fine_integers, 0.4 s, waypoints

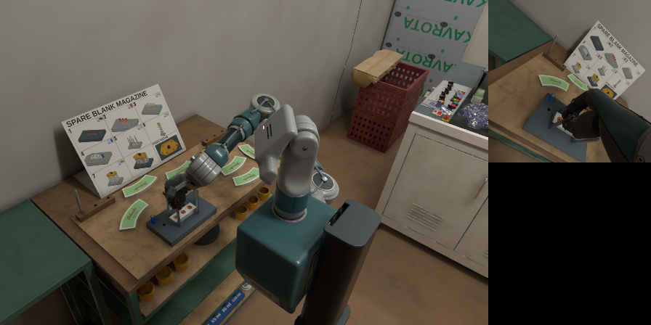R 425 9 132, 0 -1 -100, 100 -2 0, 0, tips 15 41 125, 24 56 125, 6 56 125, -10 42 58, -22 42 52. Base. Camera -206 537 936, 47 -64 -61, -78 -62 5
42503,876,13168,22393,21950,-75,0,1495,4127,12451,2448,5564,12549,588,5587,12506,-982,4200,5752,-2181,4167,5226,0,0,0

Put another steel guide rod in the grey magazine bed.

42324,876,12181,22358,21980,-42,0,1575,4846,12230,2324,5125,12398,655,5371,12364,-992,4140,5805,-2153,4169,5223,-18,14,5
